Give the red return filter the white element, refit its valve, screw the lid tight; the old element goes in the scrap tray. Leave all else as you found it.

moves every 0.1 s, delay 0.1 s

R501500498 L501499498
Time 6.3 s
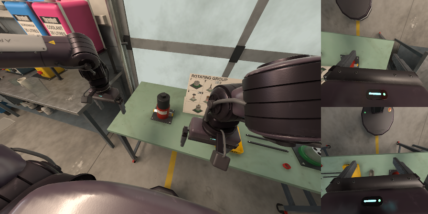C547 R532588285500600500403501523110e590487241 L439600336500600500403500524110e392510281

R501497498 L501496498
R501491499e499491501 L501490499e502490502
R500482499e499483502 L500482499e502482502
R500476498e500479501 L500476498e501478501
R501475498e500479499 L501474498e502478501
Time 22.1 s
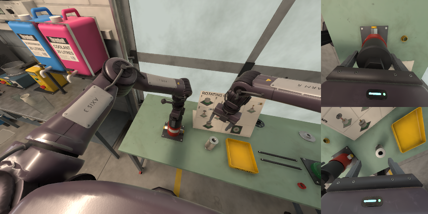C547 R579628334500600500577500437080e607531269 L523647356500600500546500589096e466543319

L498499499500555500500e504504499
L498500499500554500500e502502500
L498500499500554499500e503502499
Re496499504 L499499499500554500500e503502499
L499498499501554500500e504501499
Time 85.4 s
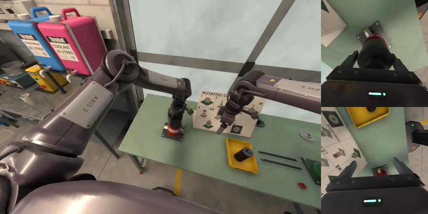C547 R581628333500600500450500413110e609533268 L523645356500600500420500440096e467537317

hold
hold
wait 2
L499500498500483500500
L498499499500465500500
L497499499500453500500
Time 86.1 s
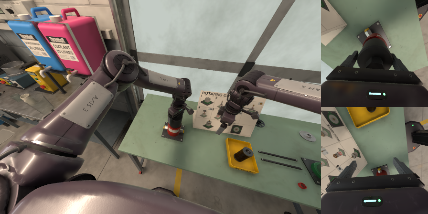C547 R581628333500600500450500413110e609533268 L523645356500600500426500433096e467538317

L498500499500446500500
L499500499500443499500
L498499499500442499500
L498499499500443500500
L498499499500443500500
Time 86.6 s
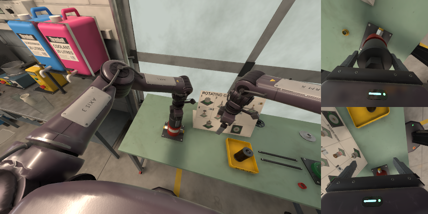C547 R581628333500600500450500413110e609533268 L523645356500600500518500402096e463546319

L498499498500442500500
L498500498500442500500e503508499
L498500499500442500500e506502499
L499499499500442499500e504501500
L499499498500443499500e503503500
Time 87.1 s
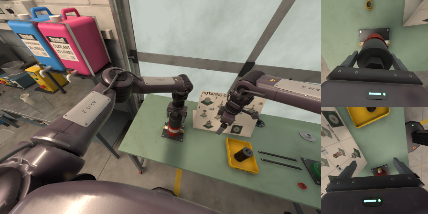C547 R581628333500600500450500413110e609533268 L523646356500600500596501471096e462551320

L499499498500443500500e504502499
Re496500504 L498499499500442500500e506502498
L498498499500442500500e505502499
L498499499500442499500e503500499
L498501497500442499500e503502500
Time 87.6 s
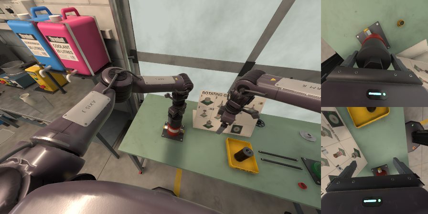C547 R581628333500600500450500413110e609533268 L523645356500600501569500573096e462551320

L499499499500442499500e504501500
L498500499499443500500e506503498
L498499499499443500500e506504499
L499498499500442500500e505501498
L498499498500442499500e504500499
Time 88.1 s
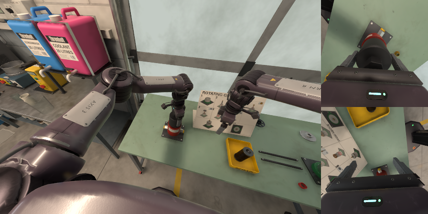C547 R581628333500600500450500413110e609533268 L523645356500600500466500594096e462551320

L498499498500444499460e502502500
L498499499500452500460
L498501498500464500460
L499499499500481500500
L498500499500494500500
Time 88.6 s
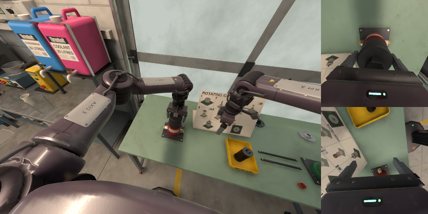C547 R581628333500600500450500413110e609533268 L523646356500600501404500528096e462553320

L498499498500499500460
L499499498500500499490
L499499498500500499490
L499499498500500499490
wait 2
L499499498500517499500
L499499498500535500500e505491499
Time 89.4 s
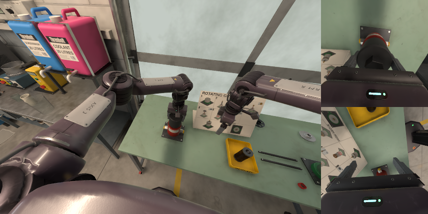C547 R581628333500600500450500413110e609533268 L523646356500600500403499523085e462554320

Re497502504 L499499498500547500500
L498499498500555500500
L498499498500558500500
L498499498500558500500
L498499498500558500500
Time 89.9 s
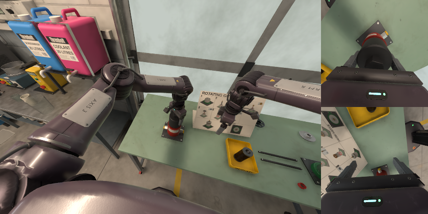C547 R581629333500600500450500413110e609533268 L523646356500600500457500590085e463546319

L498499498500559500500
L497499498500559500500
L497499499501558500500e505497498
L497499499501558500500e504503499
L497499499501558500500e504502499
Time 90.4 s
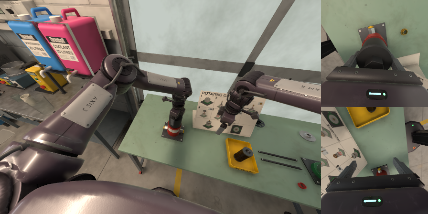C547 R581628333500600500450500413110e608533268 L523646355500600500562500578085e465540318

L498499500501558500500e504502499
L498499500501558500500e504502499
L498499500501559500500e504501499
L498499500501559500500e504501499
L499499500501558500500e502504500
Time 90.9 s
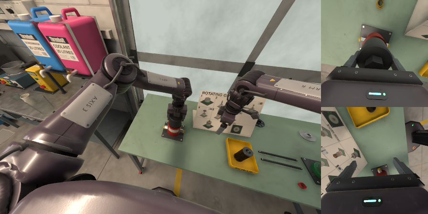C547 R581628333500600500450500413110e609533268 L522646355500600500598500478085e466540318

L499499500501558500500e502504500
L499499500501558499500e501502500
L499499500501559499500e504502499
L500499500501559499500e504502499
L500499500501558499500e504502499
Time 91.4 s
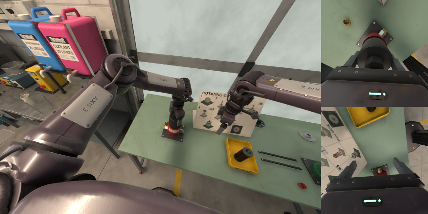C547 R581628333500600500450500413110e609533268 L522646355499600500524500403085e466540318

L500499499501558499500e501503500
L500499499501556499511e501502500
L500499499501543499500
L500499498500527499500
L500499498500513499500
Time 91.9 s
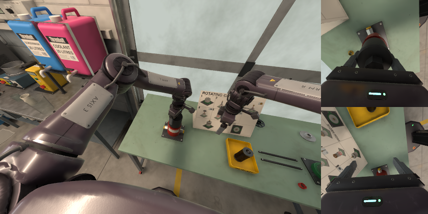C547 R581628333500600500450500413110e609533268 L522646356499600500430500429085e467539317

hold
hold
hold
hold
hold
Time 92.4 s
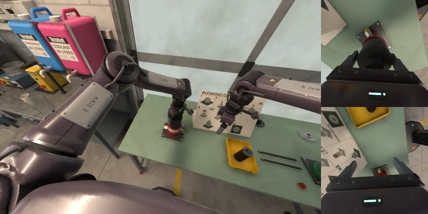C547 R581628333500600500450500413110e609533268 L523646356500600500422500437096e467538318

hold
L498499499500484500500
L498499499500466500500
L498499499500453500500
L498499499500446500500
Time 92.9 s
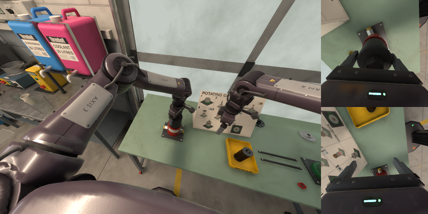C547 R581628333500600500450500413110e609533268 L522646356500600500440500420096e466540318

L498500499500443500500
L498500498500442500500
L498499498500443500500
L498499499500443500500
L499499499500443499500
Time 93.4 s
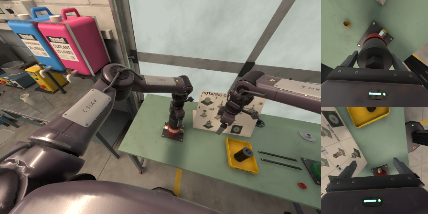C547 R581628333500600500450500413110e609533268 L522646356500600500542500409096e463549320

L499500498500443499500e501507500
L498500499500442500500e506499499
L498499499500443500500e505499499
L499499498500443500500e504505499
L499499498500442500500e505503499
